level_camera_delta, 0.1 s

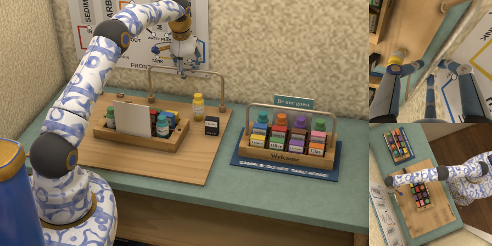R -29 941 1609, 6 98 19, 26 -20 94, 32, tips 0 -24 146, 21 12 147, -21 12 147. Base. Camera 1091, -2 58 81, 100 3 0

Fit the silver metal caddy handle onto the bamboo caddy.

R500500500500500500490t500505500i495497500m504498500
